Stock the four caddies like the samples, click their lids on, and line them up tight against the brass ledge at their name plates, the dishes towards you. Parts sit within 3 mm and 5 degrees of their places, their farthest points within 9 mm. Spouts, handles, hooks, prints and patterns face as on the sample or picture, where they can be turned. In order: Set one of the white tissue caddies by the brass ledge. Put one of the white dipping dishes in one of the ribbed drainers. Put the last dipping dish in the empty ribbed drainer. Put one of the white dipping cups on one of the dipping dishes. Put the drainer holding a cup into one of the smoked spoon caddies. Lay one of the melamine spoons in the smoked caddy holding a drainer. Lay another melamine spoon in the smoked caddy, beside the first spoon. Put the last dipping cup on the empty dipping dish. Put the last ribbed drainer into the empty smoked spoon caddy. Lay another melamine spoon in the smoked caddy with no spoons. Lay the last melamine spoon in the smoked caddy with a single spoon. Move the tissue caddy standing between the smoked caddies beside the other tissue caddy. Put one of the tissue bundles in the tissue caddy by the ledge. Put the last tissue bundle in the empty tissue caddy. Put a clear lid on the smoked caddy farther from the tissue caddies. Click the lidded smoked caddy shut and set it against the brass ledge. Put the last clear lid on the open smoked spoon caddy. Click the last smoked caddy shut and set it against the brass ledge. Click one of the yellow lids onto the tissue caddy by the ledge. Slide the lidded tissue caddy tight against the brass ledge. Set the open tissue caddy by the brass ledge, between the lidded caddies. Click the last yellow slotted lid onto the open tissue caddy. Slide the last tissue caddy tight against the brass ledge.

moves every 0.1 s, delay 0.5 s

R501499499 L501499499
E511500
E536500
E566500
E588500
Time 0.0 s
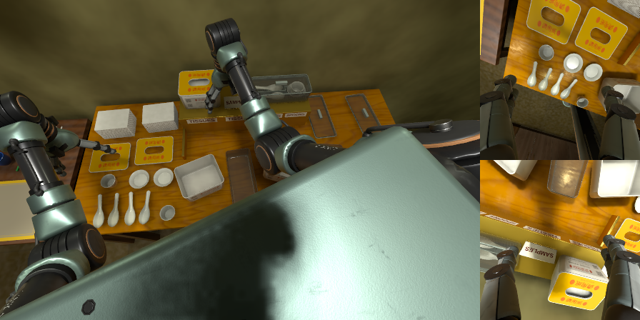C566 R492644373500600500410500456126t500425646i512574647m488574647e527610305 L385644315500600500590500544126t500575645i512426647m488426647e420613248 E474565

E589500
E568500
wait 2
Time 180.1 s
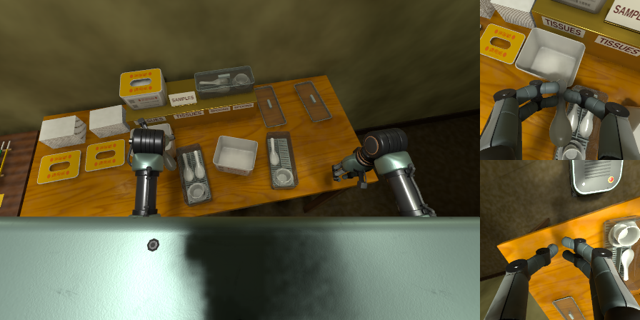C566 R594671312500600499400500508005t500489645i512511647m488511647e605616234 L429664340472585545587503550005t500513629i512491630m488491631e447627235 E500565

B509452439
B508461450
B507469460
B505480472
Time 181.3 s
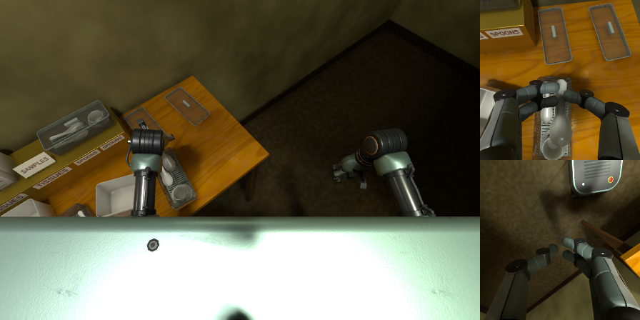C566 R592672312500600499400500508005t500489645i512511647m488511647e602616233 L428664340471585545587503550005t500513629i512491630m488491631e444627235 E500565

L502519498
L503522498
L503521498
R499499499 L503515499
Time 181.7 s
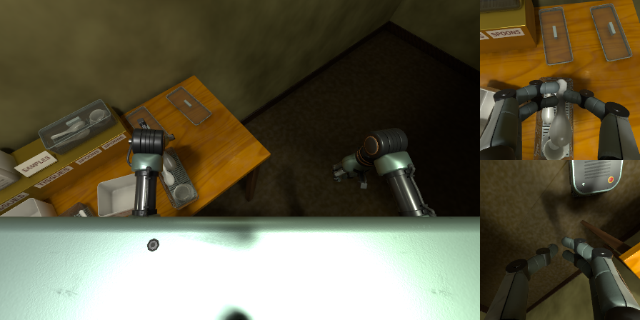C566 R593672312500600499400500508005t500489645i512511647m488511647e603616234 L429664340472585545587503550005t500513629i512491630m488491631e446627236 E500565

L502508499
hold
L499499499
hold
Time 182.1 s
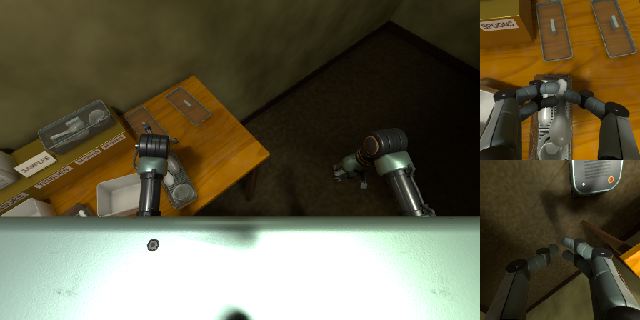C566 R593672312500600499400500508005t500489645i512511647m488511647e603616234 L430672340471585545587503550005t500513629i512491630m488491631e447627235 E500565

hold
hold
L498499499
L498499499500499500500
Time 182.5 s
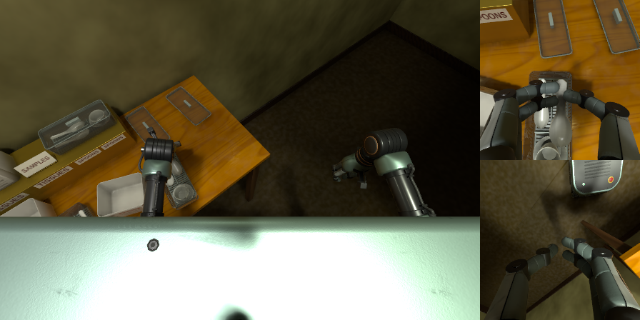C566 R593672312500600499400500508005t500489645i512511647m488511647e603616234 L431676340471585545587503550005t500513629i512491630m488491631e448627234 E500565

L498499499
L499499499
hold
hold
hold
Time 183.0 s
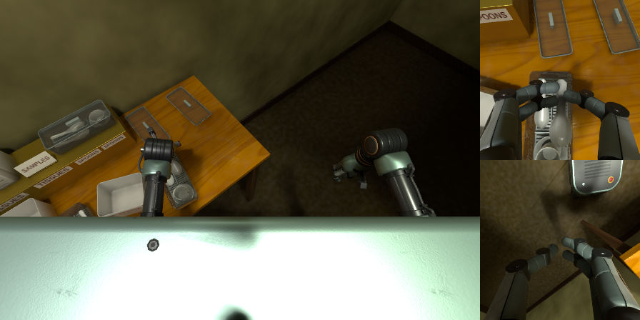C566 R593672312500600499400500508005t500489645i512511647m488511647e603616234 L431676340471585545587503550005t500513629i512491630m488491631e448627234 E500565

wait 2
L499508499499501501500
L499518499499501502500
L499528499
L499533499
L499529499
L499520499
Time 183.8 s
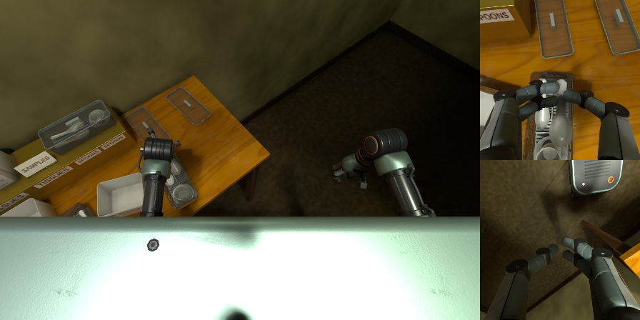C566 R593672312500600499400500508005t500489645i512511647m488511647e603616234 L430676340471585544586503550005t500513629i512491630m488491631e448627235 E500565

L499509499
L500502499
hold
hold
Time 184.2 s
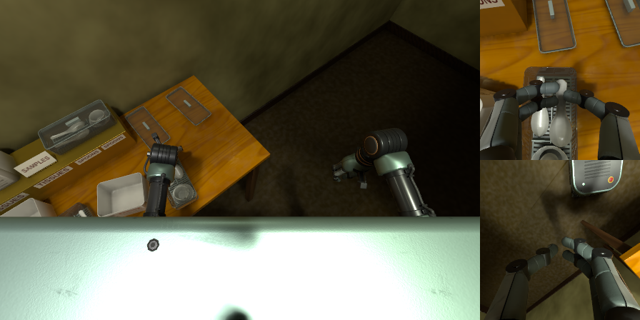C566 R593672312500600499400500508005t500489645i512511647m488511647e603616234 L430687340470585544587505550005t500513629i512491630m488491631e447627236 E500565

Lt500499499i500501500
Lt500499500i500501500m500501500
Lt500501500i500499500m500499500
Lt500502500i500497500m500498500
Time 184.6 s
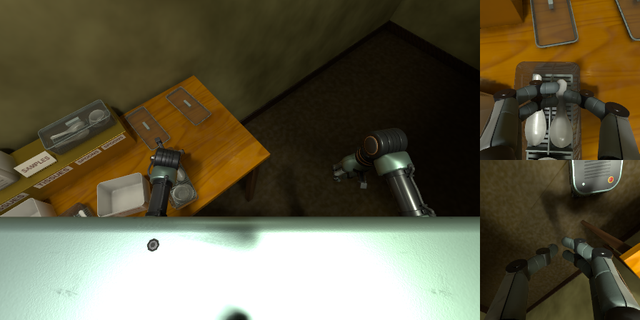C566 R593672312500600499400500508005t500489645i512511647m488511647e603616234 L430692340470585544587505550005t500513629i512491630m488491630e447627236 E500565

Lt500504500i500496500m500496500
Lt500507500i500491500m500492500
Lt500505500i500492500m500492500
hold
hold
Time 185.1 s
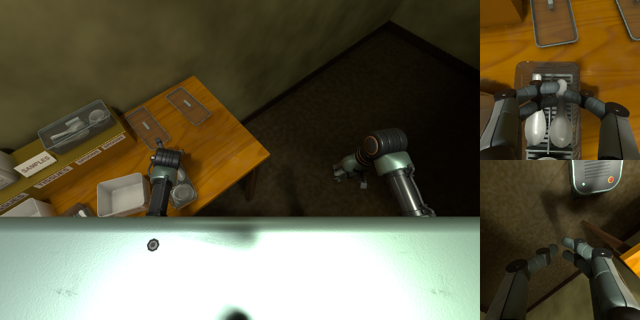C566 R593672312500600499400500508005t500489645i512511647m488511647e603616234 L430692340470585544587505550006t500513629i512491631m488491631e447627236 E500565

hold
hold
hold
L499493499
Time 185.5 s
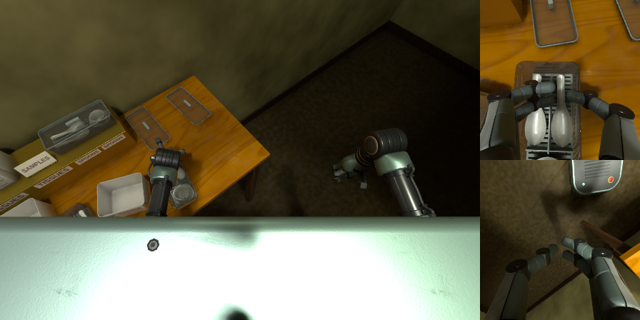C566 R593672312500600499400500508005t500489645i512511647m488511647e603616234 L430692340470585544587505550018t500519629i512484630m488484631e447627236 E500565

L499485499
L499475499
L500468499
L500469499
L500476499
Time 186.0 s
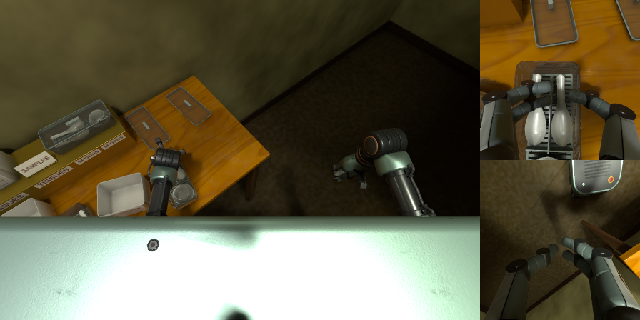C566 R593672312500600499400500508005t500489645i512511647m488511647e603616234 L430692340470585544587505550022t500520629i512481631m488481631e447627236 E500565

L500487499
hold
hold
hold
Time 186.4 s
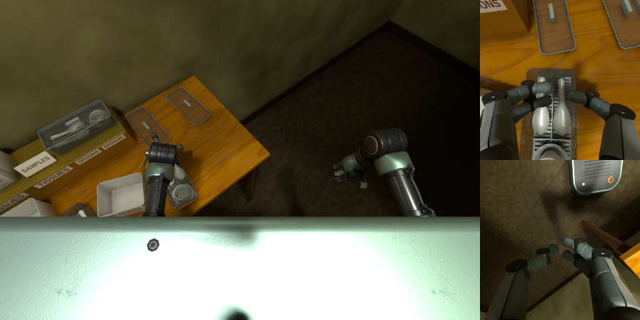C566 R593672312500600499400500508005t500489645i512511647m488511647e603616234 L430681340470585544587505550022t500520629i512481631m488481631e448627235 E500565

Lt500504503i500496503m500496503
Lt500522510i500478511m500478511
Lt500553510i500446512m500446512
Lt500571497i500427498m500428498
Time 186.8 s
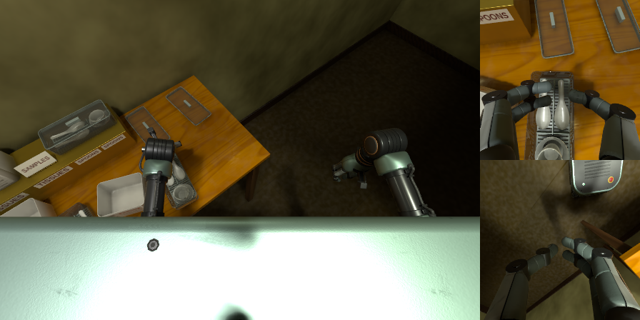C566 R593672312500600499400500508005t500489645i512511647m488511647e603616234 L430676340470585544587505550022t500520629i512481631m488481631e448627235 E500565

Lt500561486i500437486m500437486
Lt500536484i500463484m500463484
hold
hold
hold
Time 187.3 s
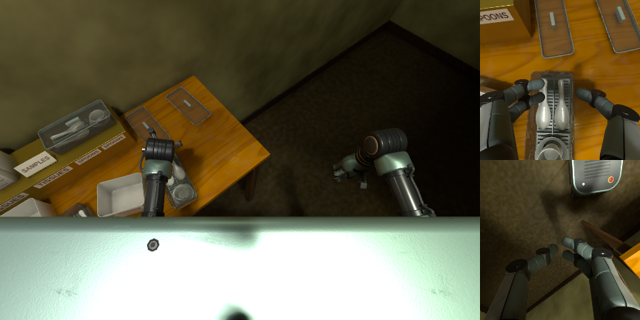C566 R593672312500600499400500508005t500489645i512511647m488511647e603616234 L430677340470585544587505550063t500541640i512461642m488461642e448627235 E500565

L494499494498504501500t500492507i500510505m500509505
L488498488494509503500t500488510i500514508m500513508
L481498481490516504500t500488510i500512507m500512507
L477498478487522505500t500488509i500512508m500511507
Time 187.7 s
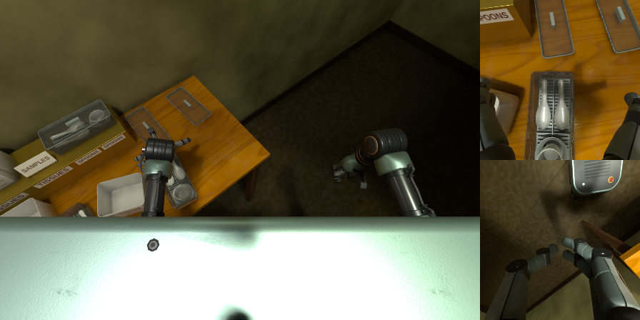C566 R593672312500600499400500508005t500489645i512511647m488511647e603616234 L430677340470585544587505550126t500601627i512399629m488399630e448627235 E500565

L475498476485526506500t500490507i500510507m500506504
L476498476484529505500t500495503i500504503m500505503
L477498477484530504500t500496503i500504503m500504503
L478498478485530504500m500504503
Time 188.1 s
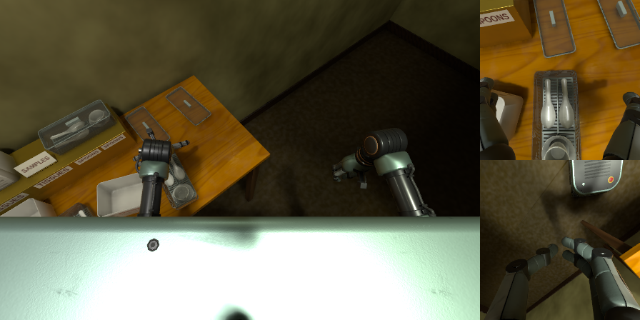C566 R593672312500600499400500508005t500489645i512511647m488511647e603616234 L428676338471586542589509544126t500596631i512406634m488405633e445627233 E500565

L479498478486531503500i500503502
L479498478486532502500t500498501m500502501
L479498478487532501500t500493503i500506503m500505502
L479498478488532500500t500499500i500501500m500501501
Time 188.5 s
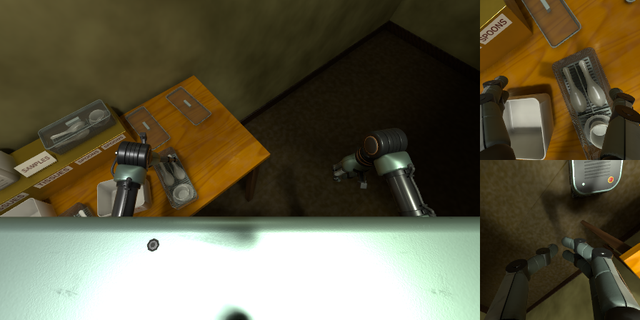C566 R593672312500600499400500508005t500489645i512511647m488511647e603616234 L419676328478592533597522505126t500584640i512417641m488415639e428625229 E500565

L478498477488532499500
L477499476489532498500t500503499i500498499m500499500
L477500476491529497500t500502499
L478502477492526496500
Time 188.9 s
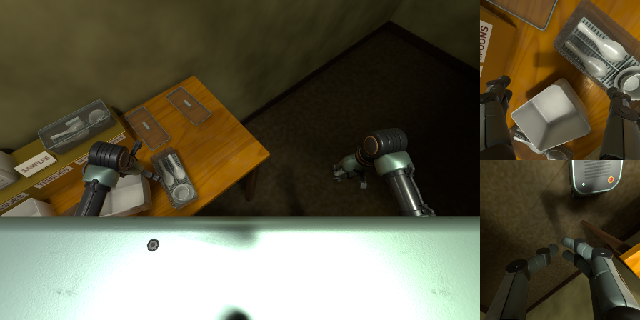C566 R593672312500600499400500508005t500489645i512511647m488511647e603616234 L410676319486597521587522457126t500582642i512419643m488418642e408618227 E500565

L483506482494519497500
L489508488497512498500
L495505493
L498501497
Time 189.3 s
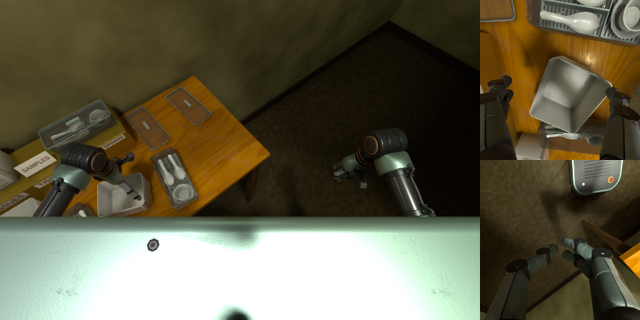C566 R593672312500600499400500508005t500489645i512511647m488511647e603616234 L401675309494599509557510418126t500581642i512421643m488419643e391606226 E500565

L500499498500500500500
hold
hold
hold
